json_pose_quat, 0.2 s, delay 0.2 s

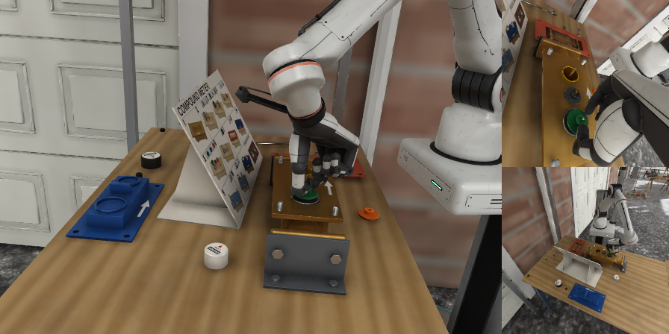R 500 166 119, -1 5 -100, -71 -71 -3, 11, tips 24 43 155, 25 90 157, 9 61 100, -14 58 86, -31 57 78. Base. Camera 742 941 516, -13 -91 -40, -99 12 6
{"arm": {"position": [0.500, 0.166, 0.119], "rotation": [0.022, -0.923, 0.383, 0.017], "gripper": 0.011, "thumb": [0.024, 0.043, 0.155], "index": [0.025, 0.090, 0.157], "middle": [0.009, 0.061, 0.100], "ring": [-0.014, 0.058, 0.086], "little": [-0.031, 0.057, 0.078]}, "base": [0.000, 0.000, 0.000]}

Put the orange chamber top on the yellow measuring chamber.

{"arm": {"position": [0.500, 0.167, 0.140], "thumb": [0.024, 0.044, 0.155], "middle": [0.008, 0.062, 0.105], "ring": [-0.014, 0.056, 0.092], "little": [-0.030, 0.056, 0.084]}}
